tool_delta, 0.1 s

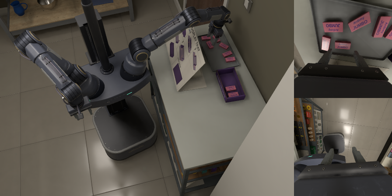R -400 1262 657, 0 100 0, -90 0 -43, 60. L 345 1475 1317, -20 98 -6, 30 0 -96, 71. Base. Camera 1545, -5 86 51, 100 6 0

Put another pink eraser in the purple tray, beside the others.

R500500500500500500500 L503499512500500499497 B500500500
